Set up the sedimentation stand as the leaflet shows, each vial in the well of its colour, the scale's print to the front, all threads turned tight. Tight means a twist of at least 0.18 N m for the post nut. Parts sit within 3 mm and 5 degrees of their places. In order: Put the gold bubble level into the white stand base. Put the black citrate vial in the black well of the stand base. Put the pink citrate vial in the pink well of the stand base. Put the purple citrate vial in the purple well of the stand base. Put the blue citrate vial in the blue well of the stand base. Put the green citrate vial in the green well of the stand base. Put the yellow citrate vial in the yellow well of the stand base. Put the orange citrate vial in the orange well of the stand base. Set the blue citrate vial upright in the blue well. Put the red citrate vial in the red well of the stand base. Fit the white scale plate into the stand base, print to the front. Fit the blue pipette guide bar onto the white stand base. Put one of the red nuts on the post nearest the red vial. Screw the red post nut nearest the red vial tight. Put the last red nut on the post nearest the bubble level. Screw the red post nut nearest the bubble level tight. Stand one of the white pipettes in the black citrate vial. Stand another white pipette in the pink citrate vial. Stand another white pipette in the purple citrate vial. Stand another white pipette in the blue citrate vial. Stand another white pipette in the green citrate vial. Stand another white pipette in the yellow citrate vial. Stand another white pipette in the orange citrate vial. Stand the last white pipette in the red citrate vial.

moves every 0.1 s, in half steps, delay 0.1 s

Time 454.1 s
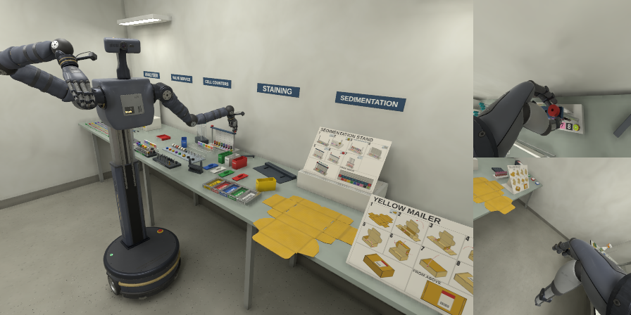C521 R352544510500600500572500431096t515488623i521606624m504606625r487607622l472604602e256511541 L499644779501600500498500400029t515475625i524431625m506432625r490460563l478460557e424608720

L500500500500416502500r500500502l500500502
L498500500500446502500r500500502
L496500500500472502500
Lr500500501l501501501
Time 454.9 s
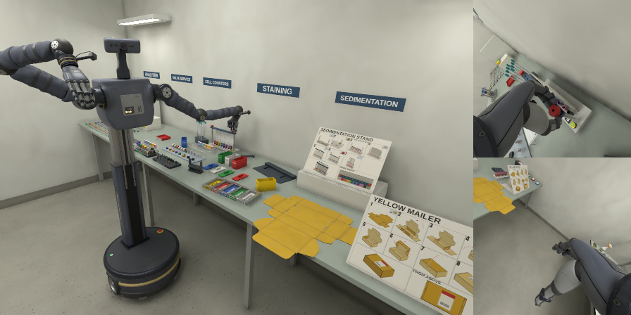C521 R352544510500600500572500431096t515488623i521606624m504606625r487607622l472604602e256511541 L498644779500600500542500409029t515475625i524431625m506432625r490460566l479461560e437598717

L502500500498504500500t500494500i500503501m501505500
L502500500498508500500
L500498500500516500500t500494500i500505500m500505500
L498500498500528500500t500499500m500501500
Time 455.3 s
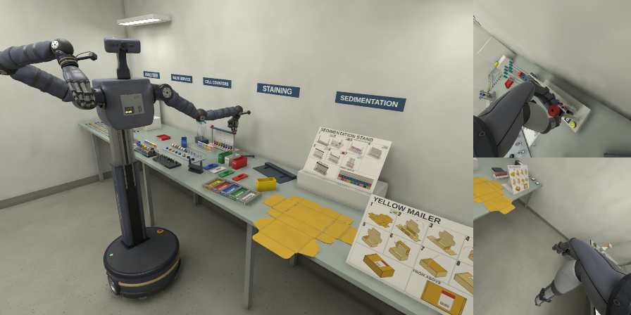C521 R352544510500600500572500431096t515488623i521606624m504606625r487607622l472604602e256511541 L499644779500600500536500407021t515471625i524435626m507435626r490460566l479461560e436600718

L500500500500550500500t500491497i499505498m500505498r500500499l500500499e447536517
L500500500500568500500t501481493i499509497m499509496r500500497l500500497
L500500500500586498500t502475490i498511496m499512494l501500497
L500500500500598498500r500500497
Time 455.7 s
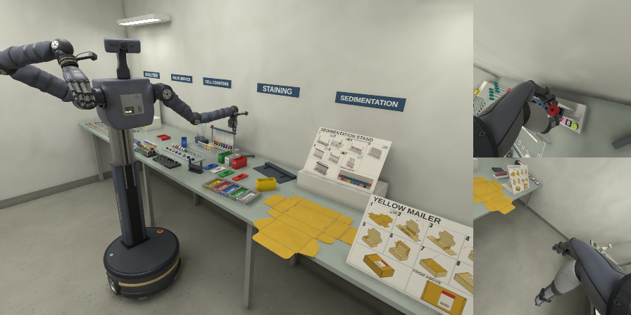C521 R352544510500600500572500431096t515488623i521606624m504606625r487607622l472604602e256511541 L499644779500600500489500401017t516469624i524437625m506436625r490460564l479461557e423608721

L498498502500604500500i498511497m500512495r500500497l501499497
L500498502500606500500
L500498502500606498500t500477492r500500497l500500498
L500498502500604498500t500476491r500500497l500500498
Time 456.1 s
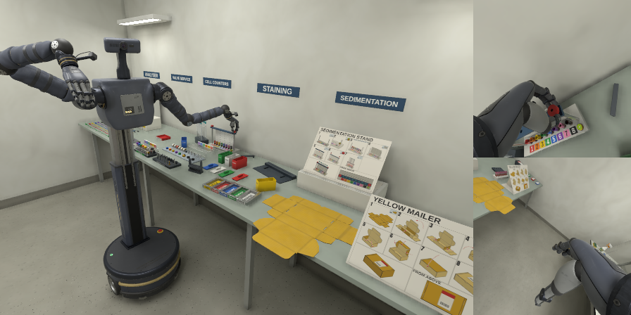C521 R352544510500600500572500431096t515488623i521606624m504606625r487607622l472604602e256511541 L498644779499600500422499437017t516469624i523438625m506437625r490460560l479460554e409609728

L500498502500600498500
L502498502500596500500
L502498502498584500500r500499498l500499498
L502498500498570498500
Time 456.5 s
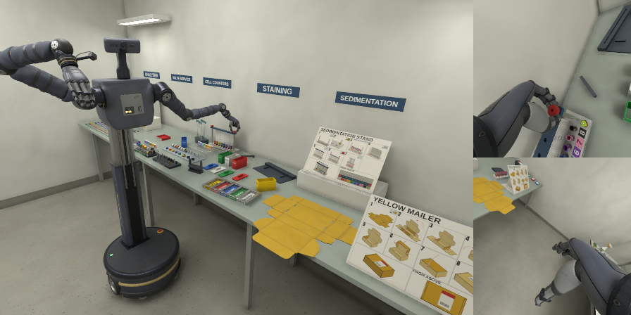C521 R352544510500600500572500431096t515488623i521606624m504606625r487607622l472604602e256511541 L498644779499600501400499495017t516469624i523438625m506437625r490460558l479460553e409602734

L504498500500546498500
Lt499476491r499498499l500499499
hold
L504496500498500500500
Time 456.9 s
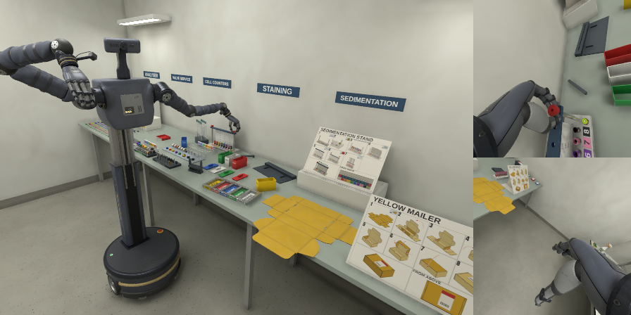C521 R352544510500600500572500431096t515488623i521606624m504606625r487607622l472604602e256511541 L498644779500600501402500522017t516469624i523438625m506437625r490458556l478459551e415595737

hold
hold
L500500500500500500500
hold
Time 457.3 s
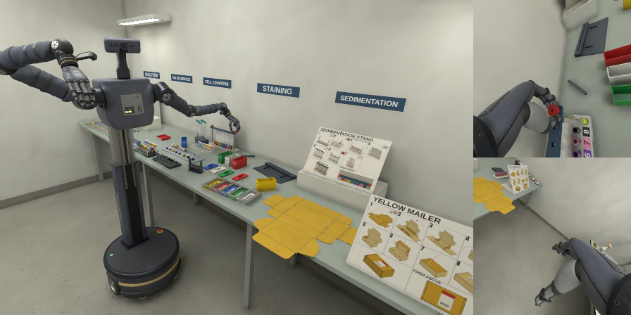C521 R352544510500600500572500431096t515488623i521606624m504606625r487607622l472604602e256511541 L498644779501600500402500522017t516469624i523438625m506437625r490458556l478458551e415595737

hold
hold
L500500500500500500500
hold
hold
